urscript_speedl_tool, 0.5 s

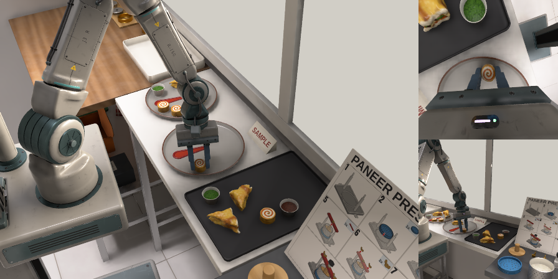R -66 884 918, 3 97 -24, -99 0 -13, 30. Base. Camera 1768, -3 65 76, 100 5 0

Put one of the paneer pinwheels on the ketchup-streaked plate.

speedl(in_tool([0.000, 0.000, 0.000, 0.00, 0.00, 0.01]), a=5)
rq_move(145)
set_base([0.000, 0.000, 0.000])
